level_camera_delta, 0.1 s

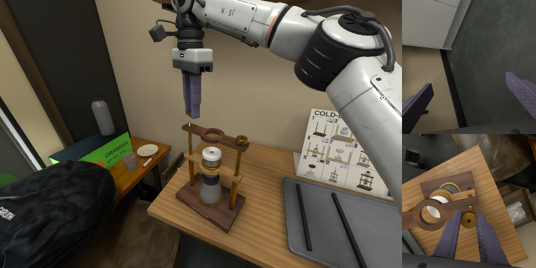R -26 171 430, 0 100 1, -54 0 84, 26. L 185 779 -433, 85 50 17, -41 82 -40, 128. Base. Head -24 30. Camera 1381, 0 50 87, 100 0 0

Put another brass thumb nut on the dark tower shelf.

R489510495500500500474 L500500500 B500500500 E501500
